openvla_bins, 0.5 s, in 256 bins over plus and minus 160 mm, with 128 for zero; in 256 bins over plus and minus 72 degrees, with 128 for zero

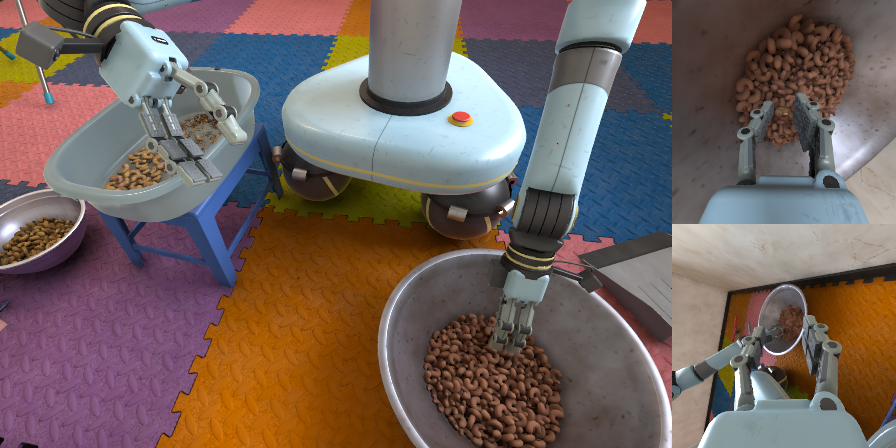R -122 -70 358, 64 77 -2, -69 58 44, 50. L 282 193 587, -6 91 40, -24 37 -90, 27. Camera 633, -4 -67 -74

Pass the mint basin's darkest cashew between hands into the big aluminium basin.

128 128 128 128 128 128 121 129 138 135 128 128 128 56
